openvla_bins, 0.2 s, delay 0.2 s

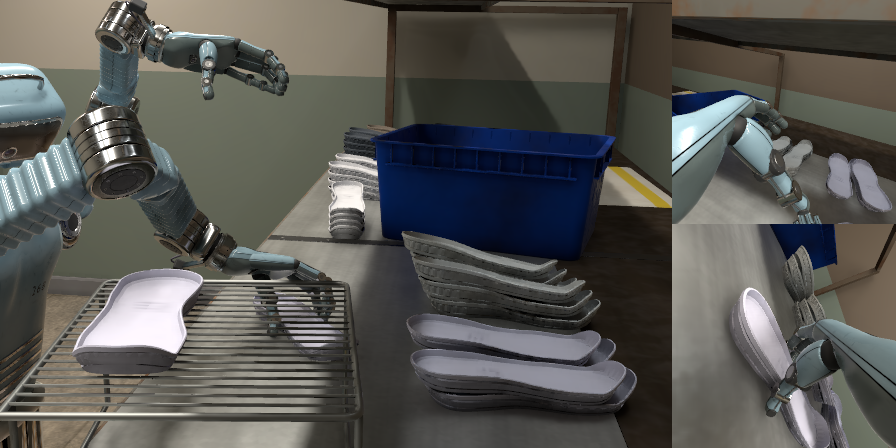R -68 164 1357, 25 95 -17, 87 -15 48, 70, tips 16 46 129, 25 130 127, 6 135 127, -11 132 123, -28 131 107. L -152 -232 1368, 39 81 -44, -89 22 -39, 108, tips 16 -23 126, 25 -155 127, 7 -155 127, -11 -156 122, -28 -156 103. Camera 1459, 2 -97 -24

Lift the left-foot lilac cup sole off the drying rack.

128 128 128 128 128 128 185 128 125 128 128 131 128 128 131 128 128 131 128 128 132 128 128 128 128 128 128 128 255 128 128 128 128 128 128 128 128 128 128 128 128 128 128 128
